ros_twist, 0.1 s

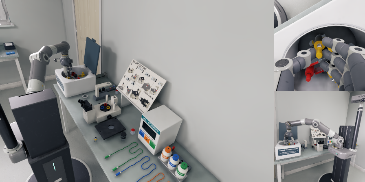R 659 -387 975, 0 0 -100, 86 -51 0, 12, tips 0 -19 176, 30 14 178, 0 16 179, -30 13 178. Base. Camera -893 45 1844, 61 -56 -56, -61 -78 12

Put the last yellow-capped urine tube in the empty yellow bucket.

twist: {linear: {x: -0.002, y: 0.003, z: -0.073}, angular: {x: 0.00, y: 0.00, z: 0.00}}
gripper: {position: 0.000}
thumb: {thumb_x: 0.000, thumb_y: 0.000, thumb_z: 0.000}
index: {index_x: 0.000, index_y: 0.000, index_z: 0.000}
middle: {middle_x: 0.000, middle_y: 0.000, middle_z: 0.000}
ring: {ring_x: 0.000, ring_y: 0.000, ring_z: 0.000}
cmd_vel: {linear: {x: 0.000, y: 0.000}, angular: {z: 0.00}}
